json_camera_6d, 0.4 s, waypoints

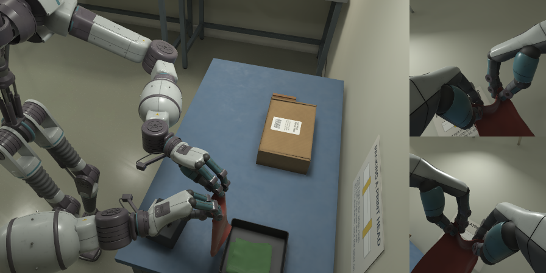R 17 204 920, 79 31 53, 59 -63 -51, 0, tips 23 57 150, 30 75 156, 5 70 156. L 35 149 968, 64 76 12, -48 28 83, 0, tips 23 -55 150, 30 -74 156, 6 -70 155. Base. Camera 1939, 0 -68 -74
{"right": {"position": [0.017, 0.204, 0.920], "rotation": [-0.174, -0.718, 0.674, 0.587, -0.625, -0.514], "gripper": 0.000, "thumb": [0.023, 0.057, 0.150], "index": [0.030, 0.075, 0.156], "middle": [0.005, 0.070, 0.156]}, "left": {"position": [0.035, 0.149, 0.968], "rotation": [-0.598, 0.587, -0.545, -0.483, 0.278, 0.830], "gripper": 0.000, "thumb": [0.023, -0.055, 0.150], "index": [0.030, -0.074, 0.156], "middle": [0.006, -0.070, 0.155]}, "base": [0.000, 0.000, 0.000]}

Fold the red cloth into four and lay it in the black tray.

{"right": {"position": [0.012, 0.199, 0.916], "rotation": [-0.166, -0.719, 0.675, 0.589, -0.621, -0.517], "gripper": 0.000, "thumb": [0.025, 0.066, 0.146], "index": [0.030, 0.068, 0.155], "middle": [0.006, 0.069, 0.155]}, "left": {"position": [0.030, 0.142, 0.963], "rotation": [-0.602, 0.585, -0.543, -0.482, 0.277, 0.831], "gripper": 0.000, "thumb": [0.025, -0.066, 0.146], "index": [0.029, -0.068, 0.155], "middle": [0.006, -0.069, 0.155]}, "base": [0.000, 0.000, 0.000]}
